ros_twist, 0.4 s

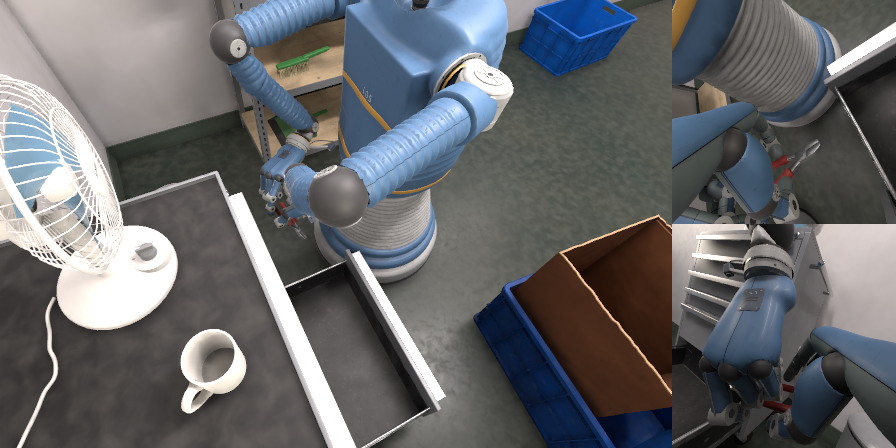R 453 2 360, 33 44 -83, 81 32 49, 46, tips 27 25 198, 27 125 200, 11 70 119, -19 64 106. L 446 56 335, 53 -17 -83, 83 31 46, 21, tips 29 -42 176, 31 -106 178, 11 -72 102, -19 -69 90. Camera 651 765 1453, -26 -47 -84, -90 44 3

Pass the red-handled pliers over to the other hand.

right_twist: {linear: {x: 0.000, y: 0.000, z: 0.000}, angular: {x: 0.00, y: 0.00, z: 0.00}}
right_gripper: {position: 0.031}
right_thumb: {thumb_x: -0.001, thumb_y: 0.032, thumb_z: 0.001}
right_index: {index_x: 0.000, index_y: -0.020, index_z: 0.000}
right_middle: {middle_x: 0.000, middle_y: 0.000, middle_z: 0.000}
right_ring: {ring_x: 0.000, ring_y: 0.000, ring_z: 0.000}
left_twist: {linear: {x: 0.000, y: 0.000, z: 0.000}, angular: {x: 0.00, y: 0.00, z: 0.00}}
left_gripper: {position: 0.006}
left_thumb: {thumb_x: 0.000, thumb_y: 0.000, thumb_z: 0.000}
left_index: {index_x: 0.000, index_y: 0.003, index_z: -0.003}
left_middle: {middle_x: 0.000, middle_y: 0.000, middle_z: 0.000}
left_ring: {ring_x: 0.000, ring_y: 0.000, ring_z: 0.000}
